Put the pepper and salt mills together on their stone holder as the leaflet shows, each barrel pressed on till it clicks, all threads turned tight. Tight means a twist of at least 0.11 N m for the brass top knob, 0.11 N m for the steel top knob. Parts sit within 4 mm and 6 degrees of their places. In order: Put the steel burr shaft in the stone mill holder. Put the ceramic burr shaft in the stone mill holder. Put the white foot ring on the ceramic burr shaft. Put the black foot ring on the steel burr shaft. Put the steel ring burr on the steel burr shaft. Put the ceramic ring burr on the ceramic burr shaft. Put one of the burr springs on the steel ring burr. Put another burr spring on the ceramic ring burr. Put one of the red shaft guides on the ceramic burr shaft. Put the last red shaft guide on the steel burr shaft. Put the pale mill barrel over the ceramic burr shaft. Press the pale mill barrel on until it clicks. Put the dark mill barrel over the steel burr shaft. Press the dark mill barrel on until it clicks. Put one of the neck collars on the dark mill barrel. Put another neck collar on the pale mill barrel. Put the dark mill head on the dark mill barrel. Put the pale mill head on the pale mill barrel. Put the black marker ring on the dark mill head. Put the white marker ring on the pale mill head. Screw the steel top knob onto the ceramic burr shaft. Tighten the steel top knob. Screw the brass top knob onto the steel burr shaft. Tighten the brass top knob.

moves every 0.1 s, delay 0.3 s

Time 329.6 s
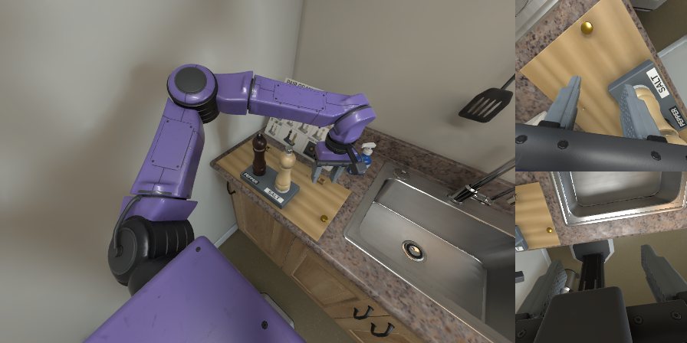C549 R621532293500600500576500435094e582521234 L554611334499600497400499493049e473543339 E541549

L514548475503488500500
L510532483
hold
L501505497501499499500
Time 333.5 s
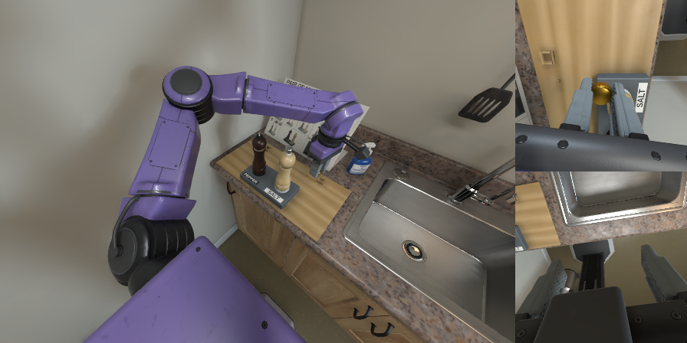C549 R621532293500600500576500435094e582521234 L548603346501600500422500437024e464539339 E541549

L455468536500480500500
L448475532501481500500
L442479527501483500500
L438485522500486501500
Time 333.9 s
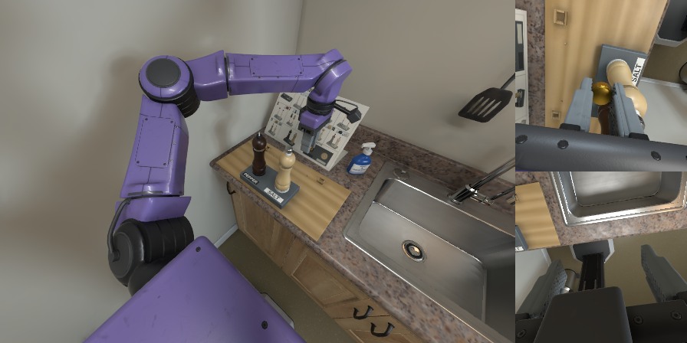C549 R621532293500600500576500435094e582521234 L538588359500600500437500422024e455535337 E541549

L436492518500488501500
L441504517500490501500
L451516517500492501500
L466520514500483501500
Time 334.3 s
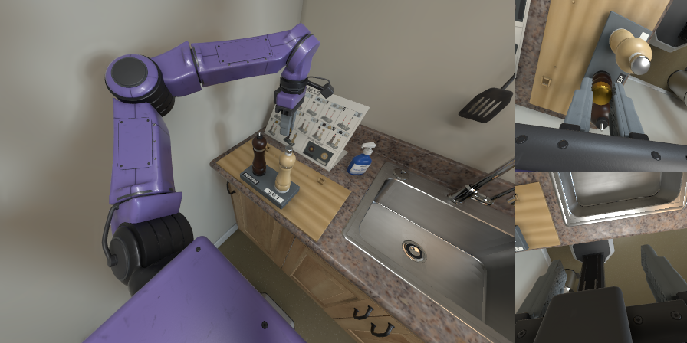C549 R621532293500600500576500435094e582521234 L519581368501600500453500412024e440536334 E541549

L482515509500464501500
L493508504500446501500
L499502501500435501500
L500500499500432500500
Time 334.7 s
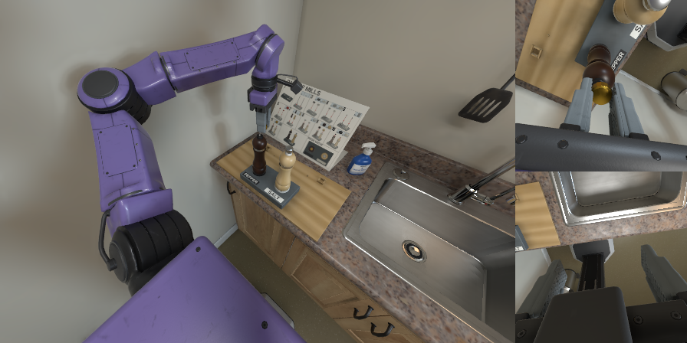C549 R621531293500600500576500435094e583521234 L504585373501600500467500406024e430542334 E541549

L500500499500431500500
L499500500500431500500
L500500500500431500500
L500500500501431500500
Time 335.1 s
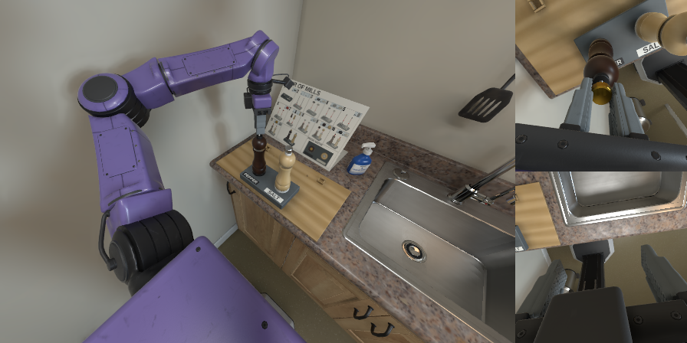C549 R621532293500600500576500435094e582521234 L503586373500600500537500407024e429543334 E541549

L501500499500431500500
L500499499500431500500
L500499500500431500500
L500500500500431500500
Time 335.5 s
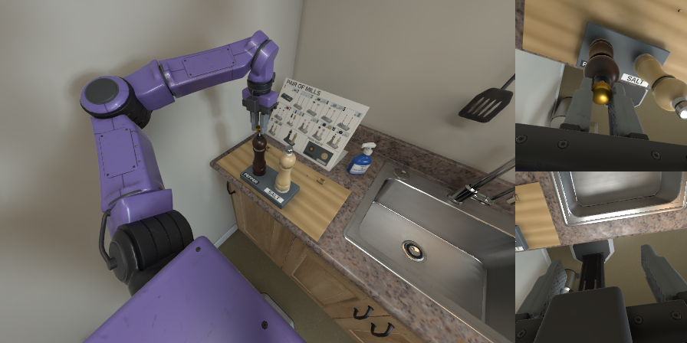C549 R621532293500600500576500435094e582521234 L503586373500600500592500460024e429545335 E541549

L500500500500431500500
L500500500500442500500
L500499500500463500500
hold
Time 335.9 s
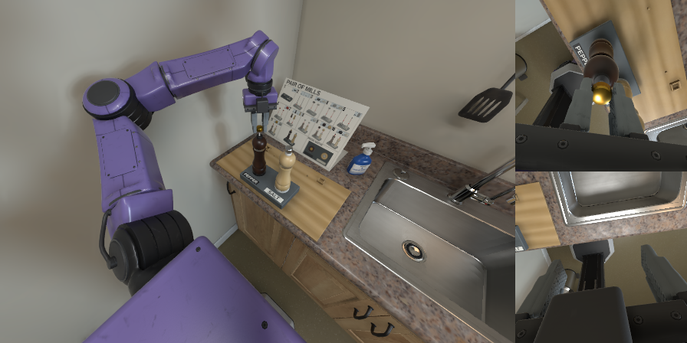C549 R621532293500600500576500435094e582521234 L503586373500600500593500537024e429546335 E541549

hold
hold
hold
L500503500
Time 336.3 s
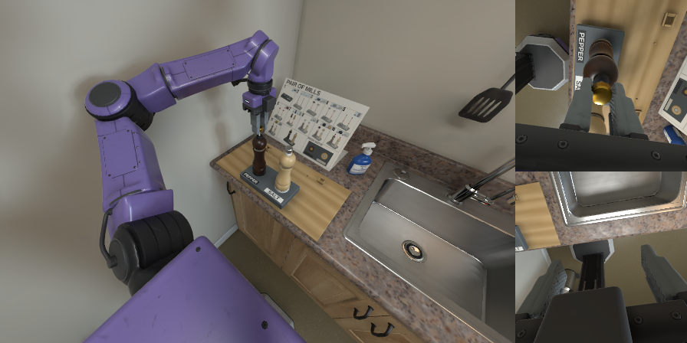C549 R621532293500600500576500435094e582521234 L503586373500600500570500571024e429546336 E541549

L500505500
L500508500
L500507500
L500505500
hold
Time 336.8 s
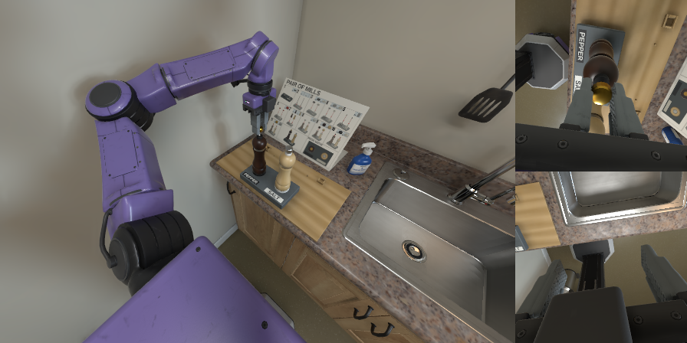C549 R621532293500600500576500435094e582521234 L503587373500600500570500572024e429547336 E541549

hold
L500500499
L500500499500499500500
hold
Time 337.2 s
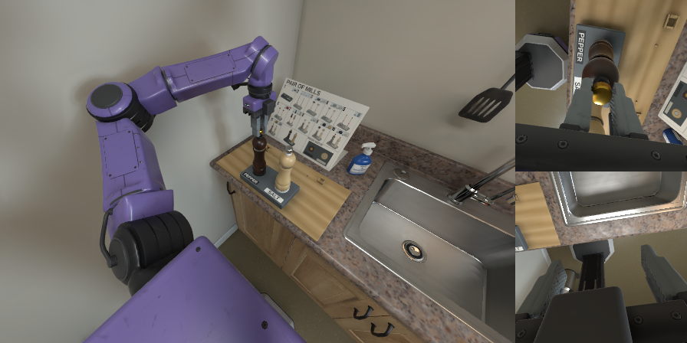C549 R621532293500600500576500435094e582521234 L503589373500600500570500572024e429547336 E541549

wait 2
L500502500
L500503500
L500504500
hold
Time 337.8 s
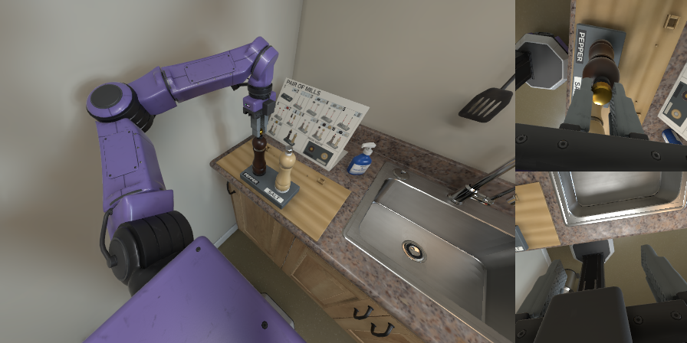C549 R621532293500600500576500435094e582521234 L503589373500600500569500572024e429547336 E541549

hold
L500501500500522500500
L500501500500545500500
L500501500500563500500
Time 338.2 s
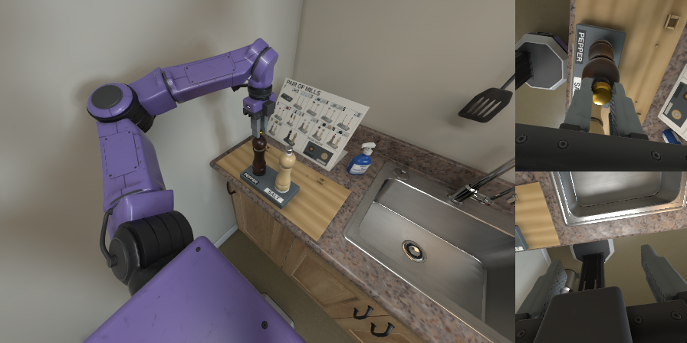C549 R621532293500600500576500435094e582521234 L503590373500600500569500572024e429548336 E541549

L500501500500569500500
L500501500500570500500
L500501500500570500500
L500501500500571500500
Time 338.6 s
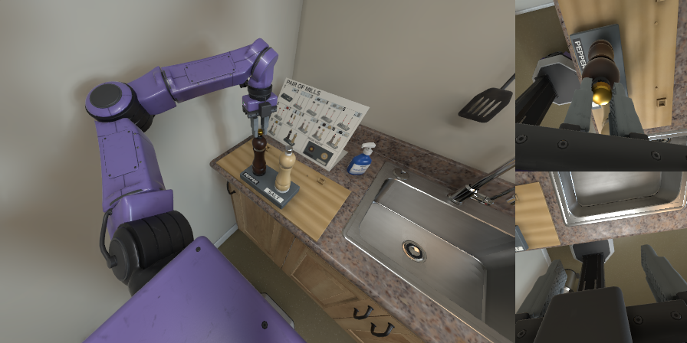C549 R621532293500600500576500435094e582521234 L503590373500600500597500523024e429547336 E541549

L500501500500571501500
L500501500500570500500
L500501500500570500500
L499501500500570500500
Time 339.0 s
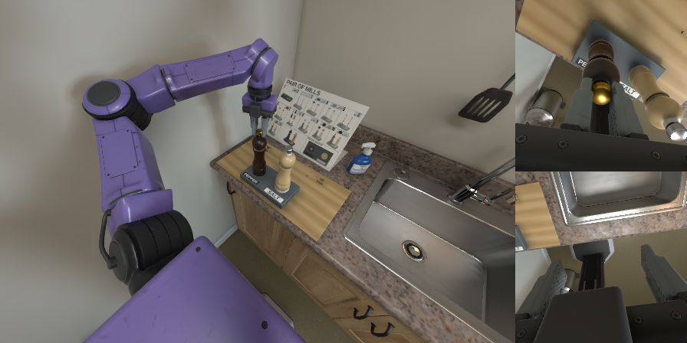C549 R621532293500600500576500435094e582521234 L503590373500600500584500446024e429545335 E541549

L499501500500571500500
L500501500500570501500
L500501500500570501500
L500501500500570501500
